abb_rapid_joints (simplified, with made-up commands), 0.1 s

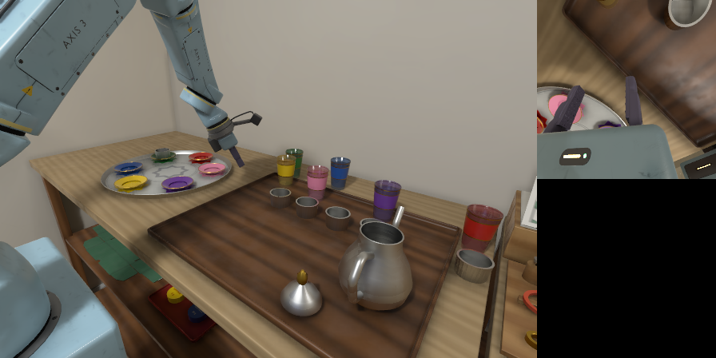R joints 5 38 28 109 -80 46 -87, 600 84 97, 36 -24 -90, -56 -83 0, 64. Torso joints 485. Base. Camera 104 -438 346, 70 60 -39, 65 -76 0
MoveAbsJ [4.8,38.0,28.2,108.5,-79.7,45.9,-87.0], v10, fine, tool0;
g_MoveTo 64.0;
Set_torso [485.0];
Set_base [0.0,0.0,0.0];

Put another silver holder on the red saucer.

MoveAbsJ [10.4,37.3,27.4,110.6,-80.5,43.9,-85.5], v400, fine, tool0;
Set_base [0.1,-0.1,0.0];
